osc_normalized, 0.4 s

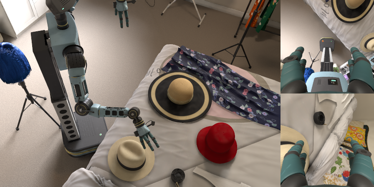R 375 -713 1056, 22 -81 -54, 13 -53 84, 112, tips 19 -66 131, 19 66 131, -19 66 131, -19 -66 131. L 412 -2 1438, 0 0 -100, 0 -100 0, 112, tips 19 66 131, 19 -66 131, -19 -66 131, -19 66 131. Camera 71 -1253 2389, 22 56 -80, 95 -32 4

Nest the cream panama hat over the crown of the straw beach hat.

[-0.425, -0.383, 0.019, 0.012, 0.010, -0.309, -1.00, 0.000, 0.000, 0.000, 0.000, 0.000, 0.000, 0.000, 0.000, 0.000, 0.000, 0.000, 0.000, 0.000, 0.000, 0.000, 0.000, 0.000, 0.000, -1.00, 0.000, 0.000, 0.000, 0.000, 0.000, 0.000, 0.000, 0.000, 0.000, 0.000, 0.000, 0.000]
